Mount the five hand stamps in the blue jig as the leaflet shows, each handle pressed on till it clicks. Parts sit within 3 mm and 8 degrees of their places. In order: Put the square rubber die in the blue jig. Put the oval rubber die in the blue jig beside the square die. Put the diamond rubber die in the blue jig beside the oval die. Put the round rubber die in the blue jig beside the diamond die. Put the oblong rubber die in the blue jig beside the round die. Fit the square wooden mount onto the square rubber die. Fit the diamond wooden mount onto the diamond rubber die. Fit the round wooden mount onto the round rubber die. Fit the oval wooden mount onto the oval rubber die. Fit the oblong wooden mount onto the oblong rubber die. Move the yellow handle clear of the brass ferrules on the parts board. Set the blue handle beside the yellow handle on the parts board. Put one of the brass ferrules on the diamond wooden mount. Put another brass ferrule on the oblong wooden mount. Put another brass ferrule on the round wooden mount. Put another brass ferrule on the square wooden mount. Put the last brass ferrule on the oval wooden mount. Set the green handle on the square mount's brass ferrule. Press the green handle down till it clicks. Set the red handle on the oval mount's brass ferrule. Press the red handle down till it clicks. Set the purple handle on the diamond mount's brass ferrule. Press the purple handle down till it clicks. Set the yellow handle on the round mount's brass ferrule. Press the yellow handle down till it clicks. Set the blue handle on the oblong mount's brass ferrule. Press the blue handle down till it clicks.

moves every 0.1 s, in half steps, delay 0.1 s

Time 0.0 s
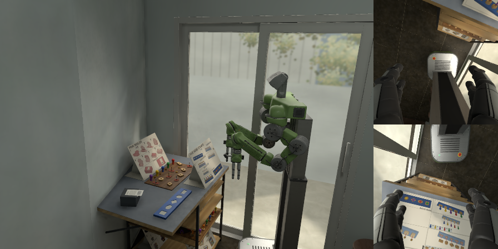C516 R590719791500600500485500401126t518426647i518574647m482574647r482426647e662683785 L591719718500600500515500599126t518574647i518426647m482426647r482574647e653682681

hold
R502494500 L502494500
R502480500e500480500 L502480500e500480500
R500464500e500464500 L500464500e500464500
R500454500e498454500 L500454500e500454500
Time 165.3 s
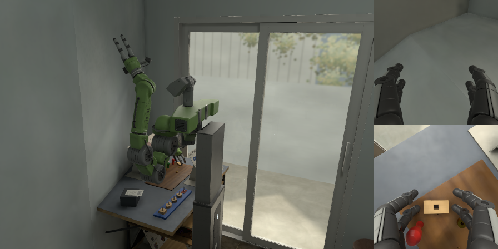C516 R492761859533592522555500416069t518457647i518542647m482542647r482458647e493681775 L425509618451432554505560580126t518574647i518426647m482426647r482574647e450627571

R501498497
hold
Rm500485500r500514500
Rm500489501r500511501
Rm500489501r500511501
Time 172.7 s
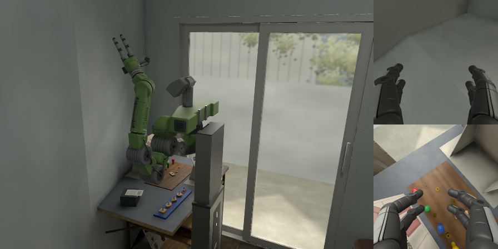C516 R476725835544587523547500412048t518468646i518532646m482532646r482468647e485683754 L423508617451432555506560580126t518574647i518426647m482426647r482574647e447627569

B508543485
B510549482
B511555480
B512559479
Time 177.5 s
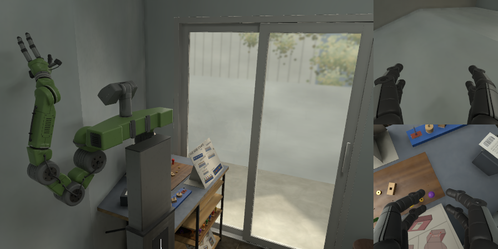C516 R429727780526590466421500439041t518472647i518528647m482528646r482472647e428652728 L341509572459432561517560578126t518574647i518426647m482426647r482574647e360627522

R506502501504562502500
R507502503504564502500
R507504503506564501500
R508504504504562499500
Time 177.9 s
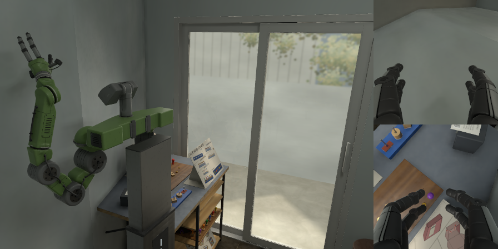C516 R429728780507592461402500481041t518472647i518528647m482528646r482472647e434648731 L342508572459432561517560578126t518574647i518426647m482426647r482574647e360627522

R511502505503562501500
R512500507503564501500
R514502507503564501500
R515502509503564501500
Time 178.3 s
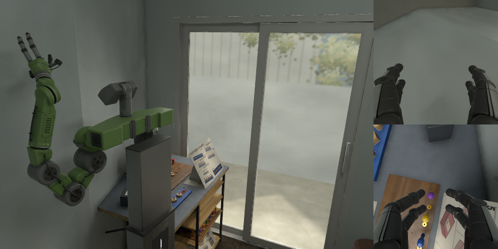C516 R431728782490593464404500528041t518472647i518528647m482528646r482472647e440651730 L342508572459432561517560578126t518574647i518426647m482426647r482574647e360627522

R517502511502564499500
R519502511502562499500
R523500513502562499500
R526500514502564499500
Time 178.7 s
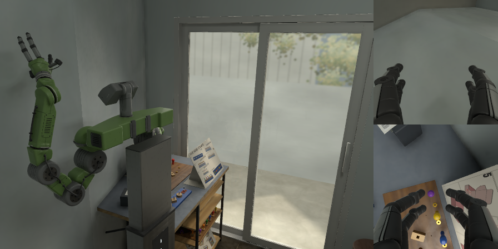C516 R433729785475593474427500569041t518472647i518528647m482528646r482472647e446654726 L342508572459432561517560578126t518574647i518426647m482426647r482574647e360627522

R530500516502564499500
R533500517500562500500
R536498519501562502500
R542498520501564502500
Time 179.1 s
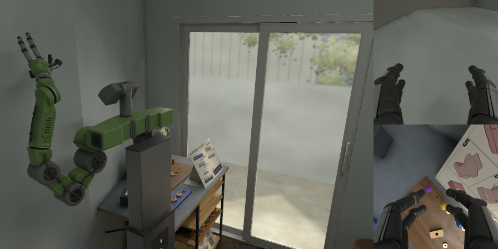C516 R439730790467594488466500594041t518472647i518528647m482528646r482472647e451657722 L342508572459432561517560578126t518574647i518426647m482426647r482574647e359627522

R548498521501564502500
R554496524501562502500
R557496525501562502500
R562496526501564502500
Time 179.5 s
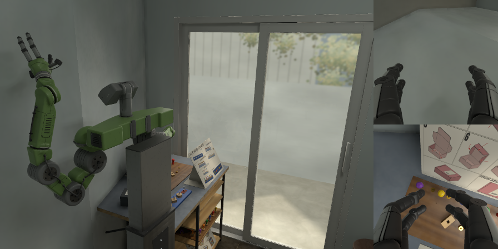C516 R449729795464593504513500599041t518472647i518528647m482528646r482472647e456659718 L342509572459432561517560578126t518574647i518426647m482426647r482574647e359627522

R562498526501564502500
R562496526502562503500
R564496525504562502500
R560496523503560501500
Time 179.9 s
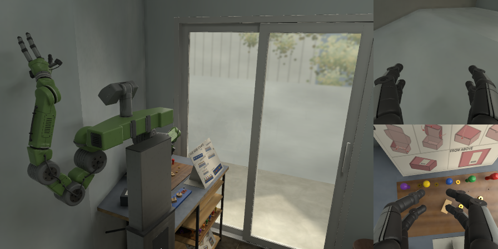C516 R462729802468593521556501583041t518472647i518528647m482528646r482472647e461659715 L342508572459432561517560578126t518574647i518426647m482426647r482574647e359627522

R550498518503550501500
R538496514503536501500
R522498507502520499500
hold
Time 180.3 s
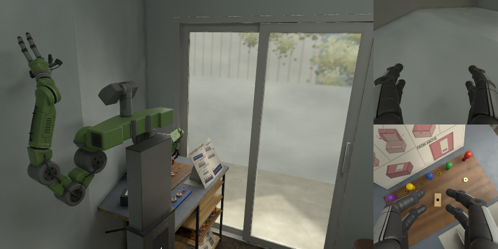C516 R473729806477592532582501557041t518472647i518528647m482529646r482472647e464660714 L342508572459432561517560578126t518574647i518426647m482426647r482574647e359627522

R499498498
hold
hold
R501506497e499514498 L499508496e500508500
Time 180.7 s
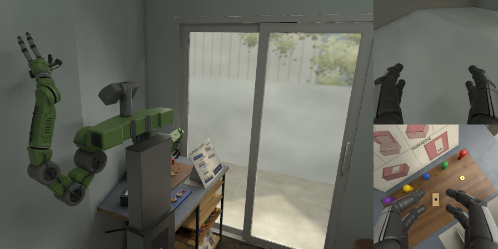C516 R474729807479592533584500554041t518472647i518528647m482529646r482472647e464660714 L342508572459432561517560578126t518574647i518426647m482426647r482574647e359627522

R501522497e500528500 L499522496e500524500
R501538497e500540500 L501538497e500538500
R500546500e500546500 L501550497e500550500
R499556498e500552500 L501558497e500558500
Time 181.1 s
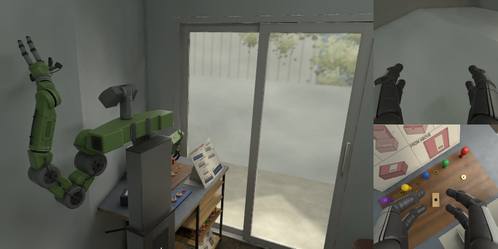C516 R474734807479592533584500554041t518472647i518528647m482529646r482472647e464665714 L342513572459432561517560578126t518574647i518426647m482426647r482574647e359631522

R499554498e500552500 L501556497e500556500
R501548497e500548500 L502548496e500548500
R502542499e500544500 L501542494e500542500
R501540497e500542500 L501542494e500540500
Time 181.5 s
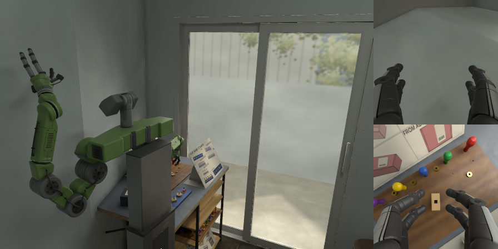C516 R474745807479592533584500554041t518472647i518528647m482529646r482472647e464676714 L342525572459432561517560578126t518574647i518426647m482426647r482574647e359643522

R501534497e499540498 L501538497e500538500
R501524497e500536500 L501526497e497526499
Le500510500
hold
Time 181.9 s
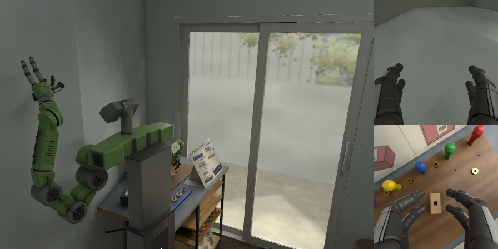C516 R474753807479592533584500554041t518472647i518528647m482529646r482472647e464684714 L342532572459432561517560578126t518574647i518426647m482426647r482574647e359651522

hold
hold
hold
R497516499e498516501
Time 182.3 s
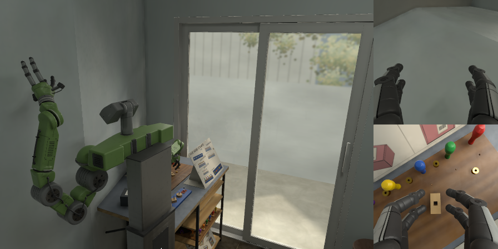C516 R474753807479592533584500554041t518472647i518528647m482529646r482472647e464685714 L342533572459432561517560578126t518574647i518426647m482426647r482574647e359651522

R496534501
R496542501
R500534500
R501522497
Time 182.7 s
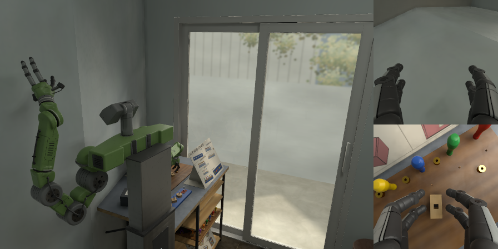C516 R473760807479592533584500554041t518472647i518528647m482529646r482472647e464688714 L342533572459432561517560578126t518574647i518426647m482426647r482574647e359651522

R502506499
hold
hold
hold
hold
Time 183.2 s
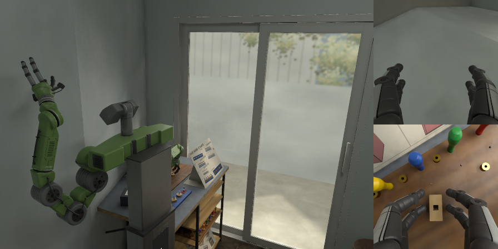C516 R473762807479592533584500554041t518472647i518528647m482529646r482472647e464689715 L342533572459432561517560578126t518574647i518426647m482426647r482574647e359651522

R499498498
R498496497
hold
R501498497
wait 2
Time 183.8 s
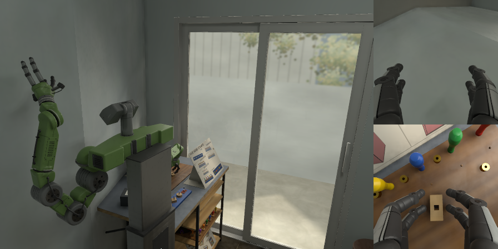C516 R473762807479592533584500554041t518472647i518528647m482529646r482472647e464689714 L342533572459432561517560578126t518574647i518426647m482426647r482574647e359651522

Rm500491502r500509501
hold
Rm500490501r500510501
Rm500488499r500511499
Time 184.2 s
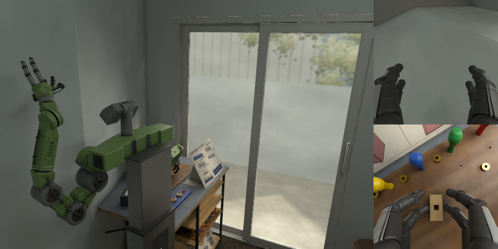C516 R473762807479592533584500554041t518472647i518528647m482522648r482478648e464689714 L342533572459432561517560578126t518574647i518426647m482426647r482574647e359651522

Rm500486497r500512498
Rr500513498
Rr500513497
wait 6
R500474486500504500500e494512480
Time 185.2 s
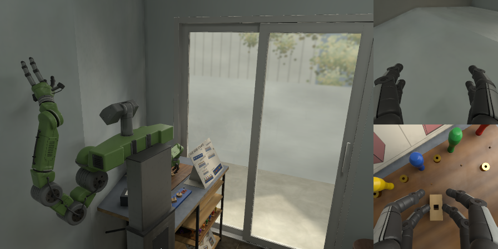C516 R473762807479592533584500554041t518472647i518528647m482520649r482481649e464689714 L342533571459432561517560578126t518574647i518426647m482426647r482574647e359651522

R502448470500510500500e488526460
R504442440500522500500e481540431
R506450410499532498500
R510456391497538499500
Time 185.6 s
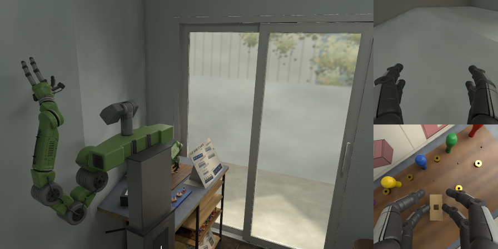C516 R474754801482592535588500547041t518472647i518528647m482520649r482481649e461695706 L342533572459432561517560578126t518574647i518426647m482426647r482574647e359651522

R515458380498542501500e471526390
R526466375498546501500
R540476375497550502500
R554488381497552502500 L502500499
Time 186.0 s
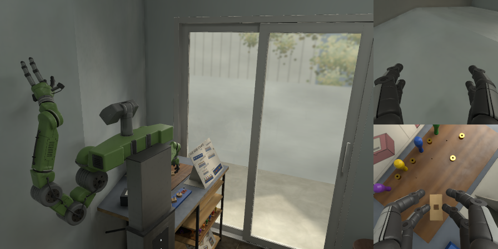C516 R477745777494592539598499518041t518472647i518528647m482520649r482481649e455701681 L342533571459432561517560578126t518574647i518426647m482426647r482574647e359651522

R564498386498552501500
R572508391497552499500
R574512394499552498500
R567514408499544498500
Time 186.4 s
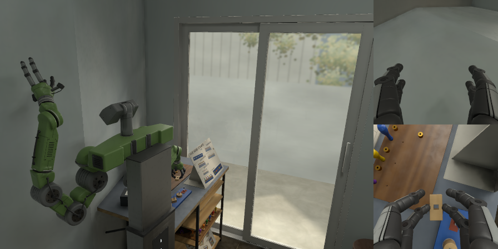C516 R491744752508592539598500480041t518472647i518528647m482520649r482481649e450705663 L342533571459432561517560578126t518574647i518426647m482426647r482574647e359651522

R551516428500534500500
R531512456497522499500
R514506481
Re508554509
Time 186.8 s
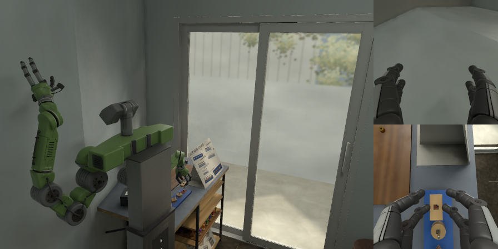C516 R501747736517592536590500456041t518472647i518528647m482520649r482481649e446706654 L342533571459432561517560578126t518574647i518426647m482426647r482574647e359651522

hold
Re508554509
hold
hold
R501500502
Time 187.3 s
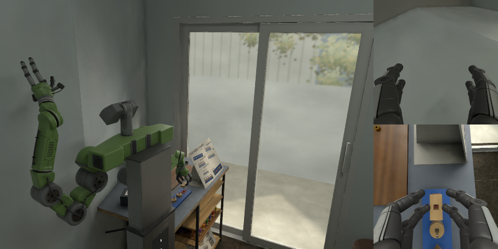C516 R502747736518592535590500455041t518472647i518528647m482520649r482481649e446706654 L342533571459432561517560578126t518574647i518426647m482426647r482574647e359651522

hold
R501500502
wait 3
R500502500501498502500e500508500
R499506498501496502500
R500510500
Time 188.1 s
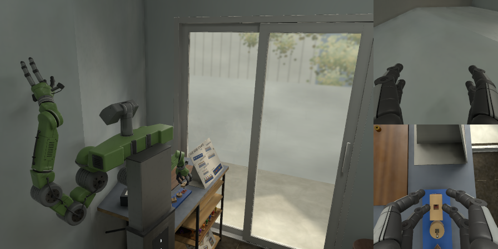C516 R502747736517592535590500456041t518472647i518528647m482520649r482481649e446707655 L342533571459432561517560578126t518574647i518426647m482426647r482574647e359651522

R500510500
R500512500
R500512500
R501512502
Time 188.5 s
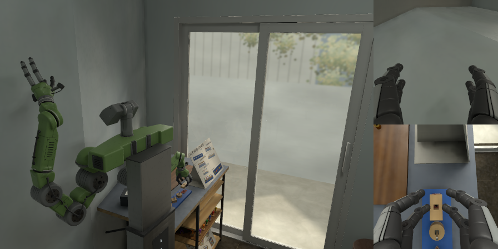C516 R502750736517592535590500457041t518472647i518528647m482520649r482481649e446708654 L342533571459432561517560578126t518574647i518426647m482426647r482574647e359651522

R503512501
R502512499
R500512500
R500512500
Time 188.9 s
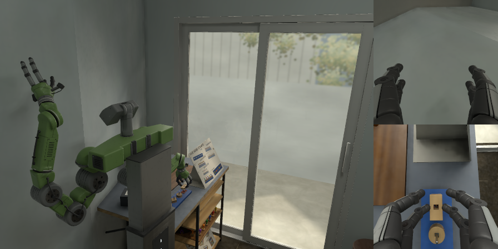C516 R502752736516592535590500457041t518472647i518528647m482520649r482481649e446709654 L342533571459432561517560578126t518574647i518426647m482426647r482574647e359651522

R500512500
R500512500
R501512502
R501512502
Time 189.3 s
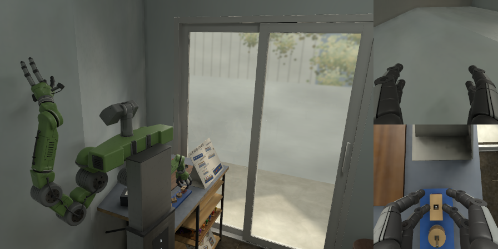C516 R502755736517592535590500457041t518472647i518528647m482520649r482481649e445710654 L342533571459432561517560578126t518574647i518426647m482426647r482574647e359651522

R500512500
R500510500
R500510500
R503512501
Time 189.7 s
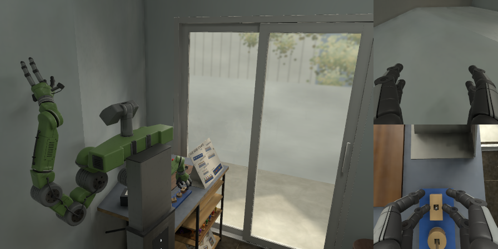C516 R502757736516592535590500457041t518472647i518528647m482520649r482481649e445710654 L342533571459432561517560578126t518574647i518426647m482426647r482574647e359651522

R503512501
R500506500
hold
R500504500
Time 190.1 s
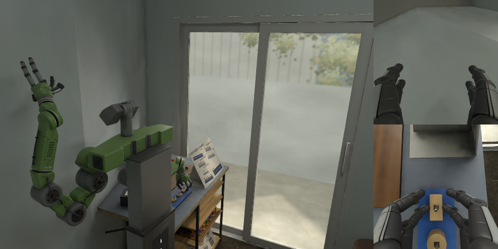C516 R502759736517592536590500457041t518472647i518528647m482520649r482481649e445711654 L342533571459432561517560578126t518574647i518426647m482426647r482574647e359651522

hold
Rt500499500i500501500m500509500r500489500
Rm500512500
Rm500512500r500489500
Rm500507499r500492499
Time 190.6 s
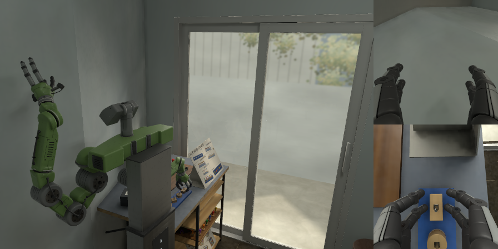C516 R502759736516592535590500457042t518471647i518529647m482528649r482473649e445711654 L342533571459432561517560578126t518574647i518426647m482426647r482574647e359651522

Rm500501498r500498498
Rm500498498r500501498
hold
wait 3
R500478500t500503500i500497500m500496500r500503500e501498502
